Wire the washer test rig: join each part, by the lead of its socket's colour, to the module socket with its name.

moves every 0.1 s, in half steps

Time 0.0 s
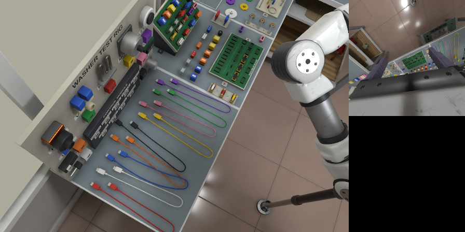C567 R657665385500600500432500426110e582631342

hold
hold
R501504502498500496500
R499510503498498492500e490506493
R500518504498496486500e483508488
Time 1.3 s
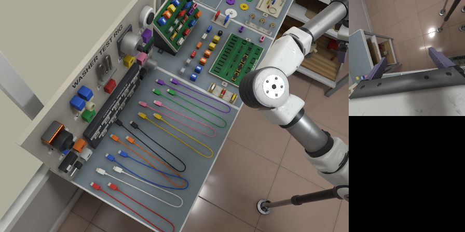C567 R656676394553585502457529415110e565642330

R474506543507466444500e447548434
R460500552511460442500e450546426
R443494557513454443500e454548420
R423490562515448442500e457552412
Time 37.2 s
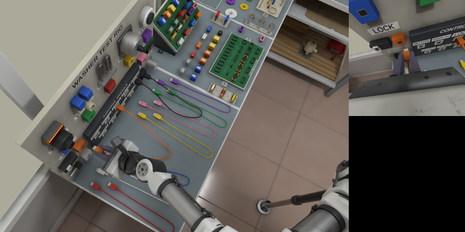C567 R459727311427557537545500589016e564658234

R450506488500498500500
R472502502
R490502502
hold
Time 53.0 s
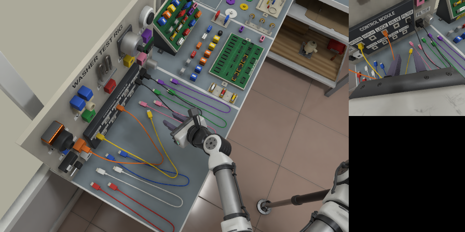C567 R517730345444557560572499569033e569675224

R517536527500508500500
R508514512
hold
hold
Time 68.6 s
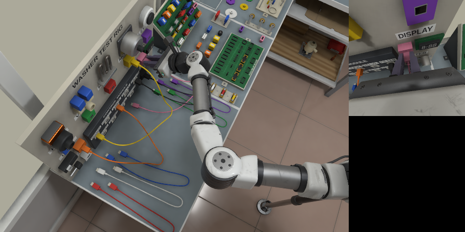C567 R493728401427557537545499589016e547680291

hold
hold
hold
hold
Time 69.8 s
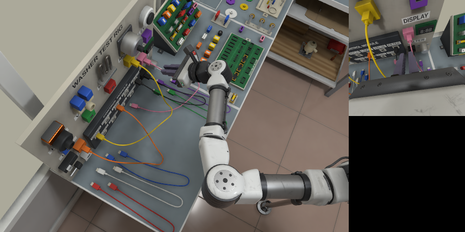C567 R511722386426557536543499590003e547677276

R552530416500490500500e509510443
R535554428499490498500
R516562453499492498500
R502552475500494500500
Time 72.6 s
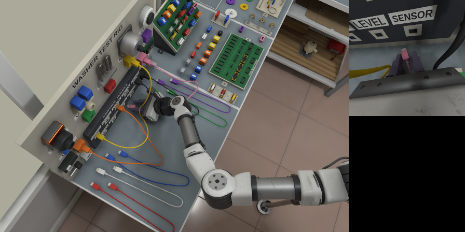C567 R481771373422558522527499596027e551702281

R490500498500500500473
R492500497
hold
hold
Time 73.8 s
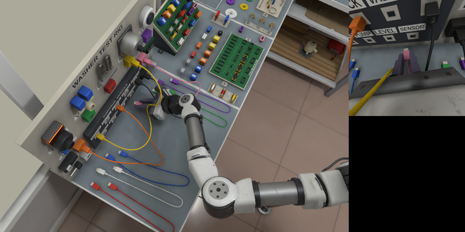C567 R490759370422558523528499596016e550695273

R591456460500504500500
R598470454500504500500
R597476453500504500500
R598478450499504498500
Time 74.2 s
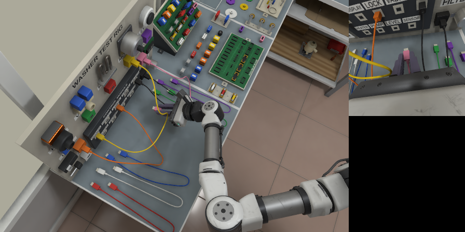C567 R509751360422557526531499595016e552691259

R595476447497504499500
R575466434498506501500
R549456420500506500500
R514450412
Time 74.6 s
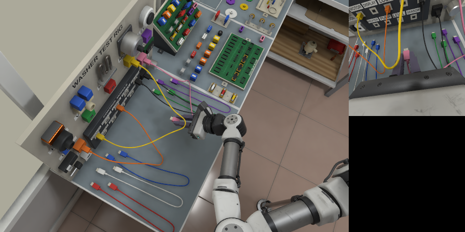C567 R525744347423557528535500594016e557686245

R485446410499504498500
R463444411500506500500
R455444413
R438448429500504500500
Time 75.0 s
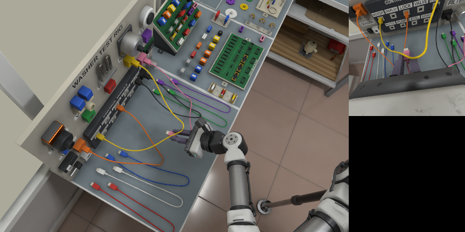C567 R519733328424558531538500593016e568671225

R422456450500506500500
R405468485500506500500
R398482517500504500500
R397494539500504500500
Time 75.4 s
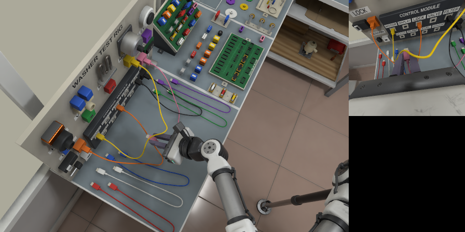C567 R500726324426558533541500591016e570660225

R398500547501504502500
R401504548501506502500
R404508549
R416532543500504500500
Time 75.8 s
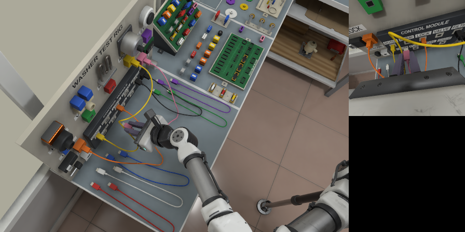C567 R480726334426557536544500590016e560661238

R433562536
R456574523
R475564514
R490540507
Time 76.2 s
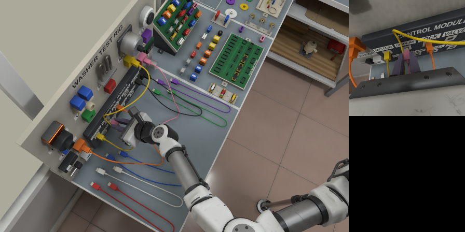C567 R469738340427557537545499589016e555671247

hold
hold
hold
R499500498498500496500
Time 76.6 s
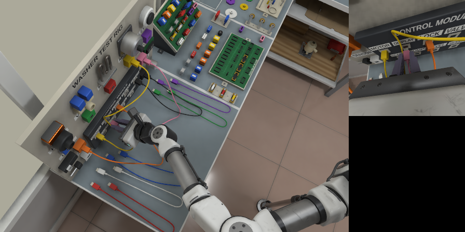C567 R469740340427557537545500589016e554672247

R497502499497500493500
R498502501497500493500
R501502502497500493500
R498502501497500493500
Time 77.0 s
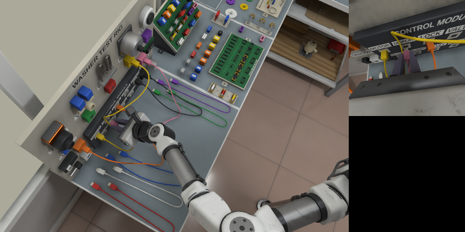C567 R468741340430561536545499589016e554668250

R494500501497500493500
R490500502
R489500505
R487500506
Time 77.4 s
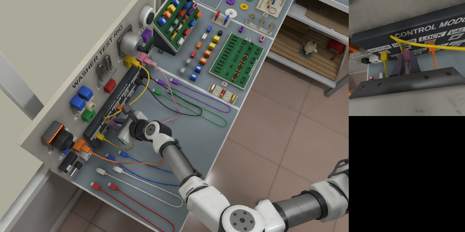C567 R467741341432564535545499589016e553665253

R485500507
R480500509
R475500512
R475500512
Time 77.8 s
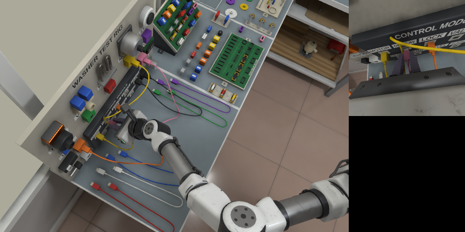C567 R467741341433566534545499589016e552664255

hold
hold
R484500508
R493500503
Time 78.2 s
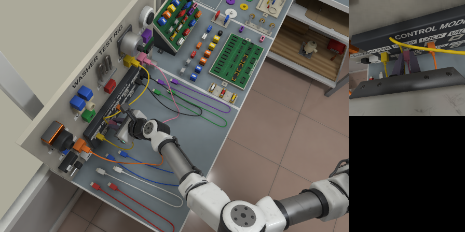C567 R466741341433566534545499589016e552664255

R502500499
R509500496
R511502495502500504500
R507500497503500505500
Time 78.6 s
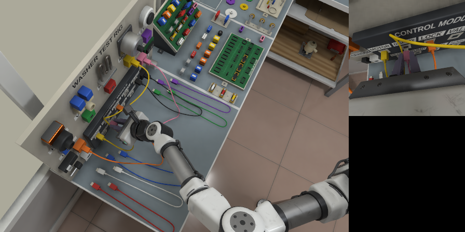C567 R468741340431563535545499589016e553666252

R505502497503500507500
R504502498503500507500
R502500499503500507500
R503500501503500507500
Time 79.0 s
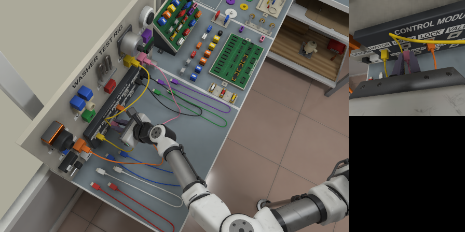C567 R468741340428559537545499589016e554671248

hold
hold
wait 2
R493500503
R487500506
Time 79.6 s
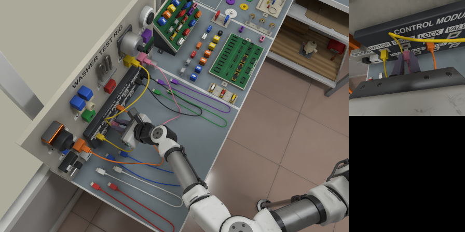C567 R468741340427558537545500589016e554672248

R484500508
R486500509501500502500
R487498506
R482498508
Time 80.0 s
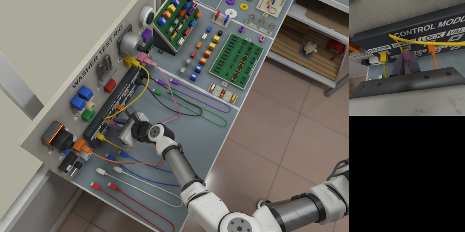C567 R467741341427558537545499589016e553672250

R478498510
R473498513
hold
hold
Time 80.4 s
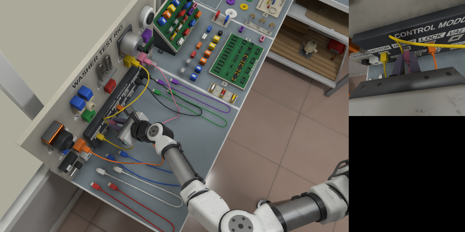C567 R466741341428559536545499589016e553671251

R473500513
hold
R475500512
R484500508
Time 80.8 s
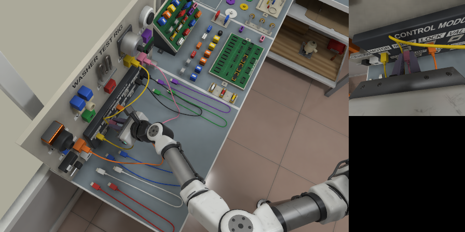C567 R466741341428559536545499589016e553671251

R495500503
R504498498
R509496496501500502500
R504498498
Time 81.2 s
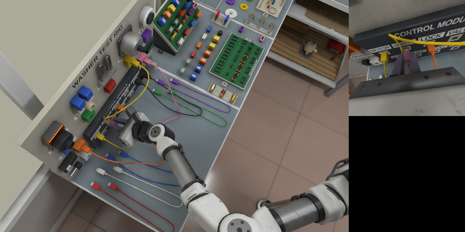C567 R467740341427557537545500589016e554672249

R493496503
R485500507
R485500507
R484500508
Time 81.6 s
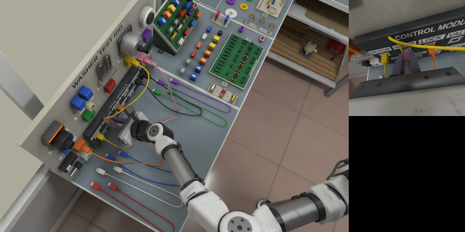C567 R466740342427558537545499589016e553671250

R480500509
R481500507
hold
hold
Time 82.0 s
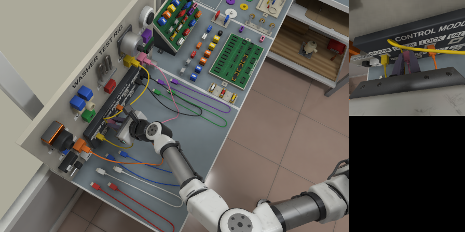C567 R465740342428559537545499589016e553670251

hold
hold
R484500508
R482500508
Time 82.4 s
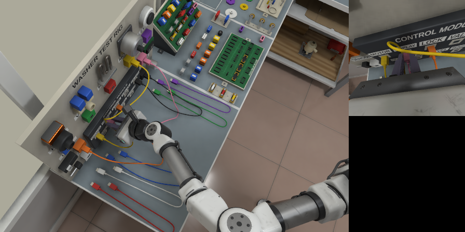C567 R465740342428558537545499589016e553671252

hold
R481500507
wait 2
R492500502
R499500498
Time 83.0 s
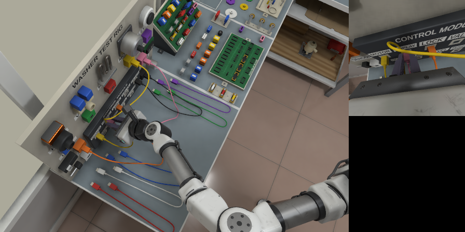C567 R464740342428558537545499589016e553671252

R502500499
R502500499
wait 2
R501500497500500500510
hold
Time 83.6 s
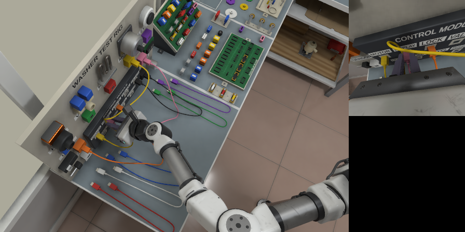C567 R464740342427557537545499589016e553672251

hold
hold
hold
hold
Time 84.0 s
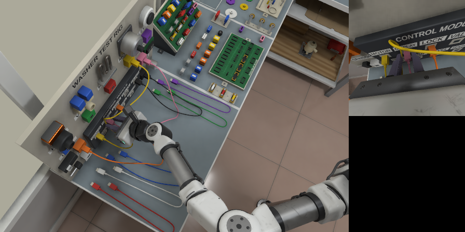C567 R465740342427557537545499589026e553672251

R516498492
R547496478
R575494463
R592492455
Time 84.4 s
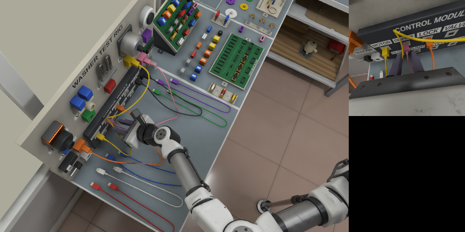C567 R473739338427557537545500589026e556671243

R599490452
R602490453
R599486452499500498474
R599480452
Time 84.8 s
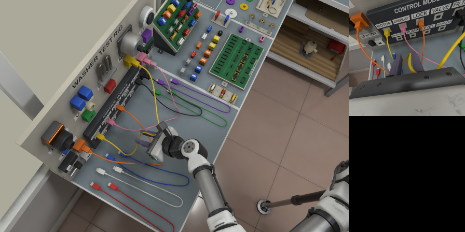C567 R494737327427558537545500589026e566670228

R584460457e556472441
R558432464500498500500e548446460
R525426455500496500500e548430466
R494446430500494500500
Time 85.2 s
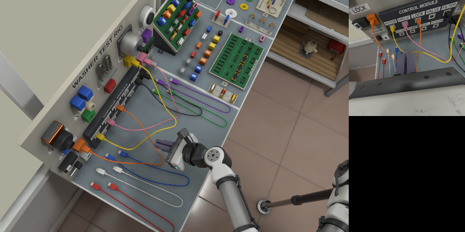C567 R507725318426558535543500590000e577660218

R473490413
R466532417500496500500
R472556436500496500500
R481556460
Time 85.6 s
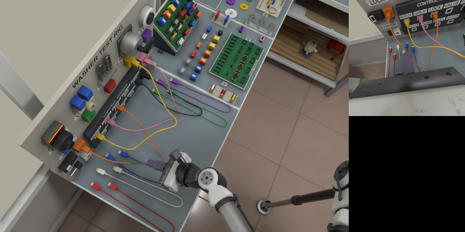C567 R501729302425558533540500591000e585660211

R490540478
R497520493
hold
hold
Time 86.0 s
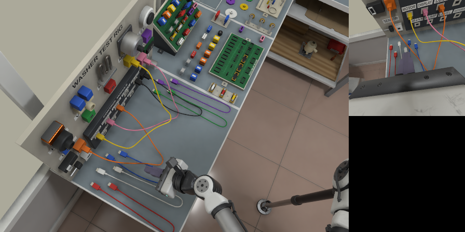C567 R499734300425558533540500592000e586664210

hold
hold
R478518504
R453540509500502500500
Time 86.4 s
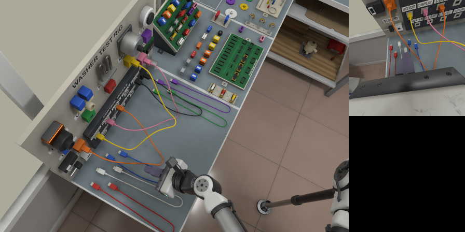C567 R498735300425558533540500592000e585665211

R437560512500504500500
R435568513500504500500
R437576512
R442582509
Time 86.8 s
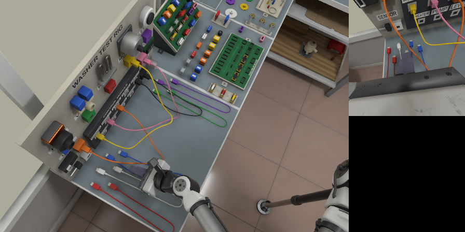C567 R484749302426558535542500591000e576676217

R447584509e472578535
R452580507
R463562511
R472538511500500500527
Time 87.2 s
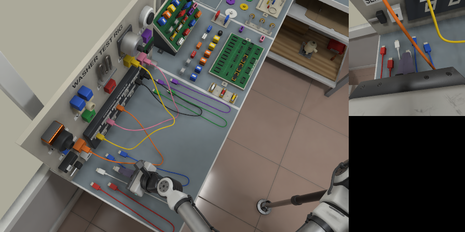C567 R474765304426558535542500591000e571690224

R486516509
hold
R500500500
hold
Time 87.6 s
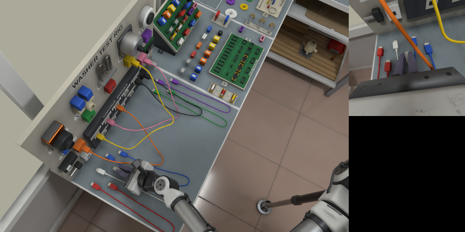C567 R472767305426558535542500591016e570691226

hold
hold
hold
hold
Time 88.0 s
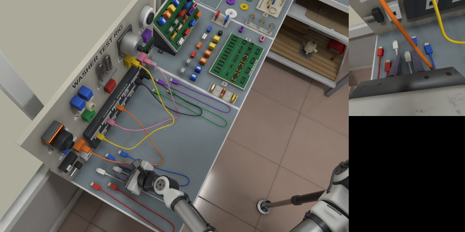C567 R472767306426558535542499591027e570691226

R498508501
R496516502500502500500
R497520504
R497516504500502500500
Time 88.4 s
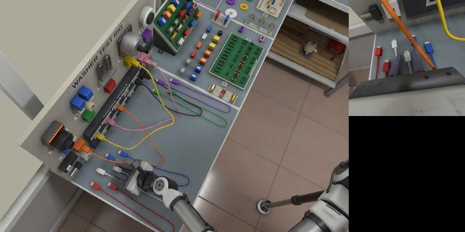C567 R472769306426558535543499590027e569693227

R498510501
hold
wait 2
R500500500500500500473
hold
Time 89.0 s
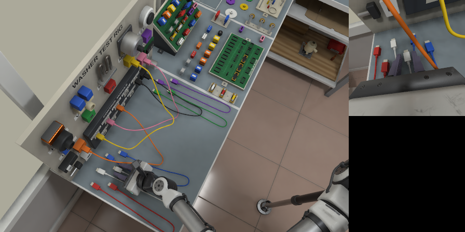C567 R472770306426557536543499590027e569694228

hold
hold
hold
hold
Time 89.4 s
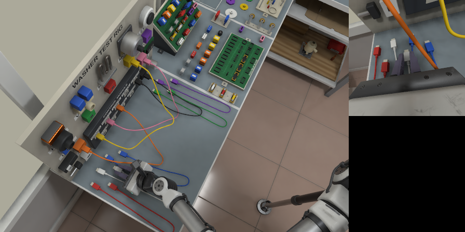C567 R472770306426557536543499590016e569694228

R504498498
R525484486
R548466475
R558438473
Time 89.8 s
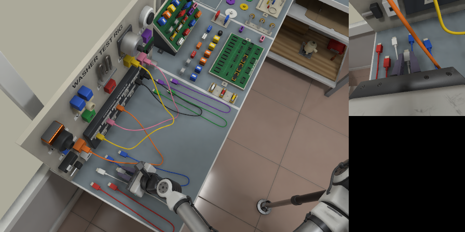C567 R476767303426557536543500590016e573692223

R555418481
R546404490e527418463
R539400493e524414471
R538396496e527410477
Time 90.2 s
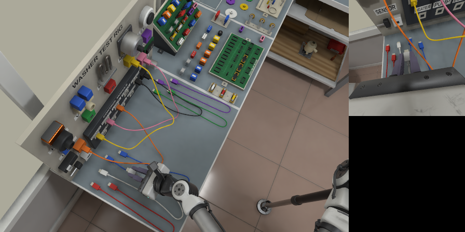C567 R487749300426557536543500590016e579676215

R538396496e529404482
R540398501
R542406509
R553428533
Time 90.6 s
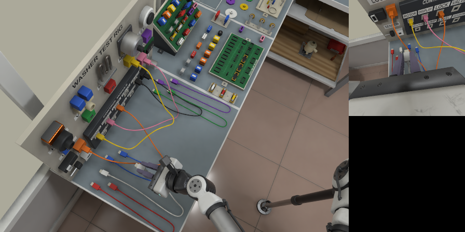C567 R496728300426558536543500590016e585656212

R563456559500502500500
R569482576
R567496586
R564502589
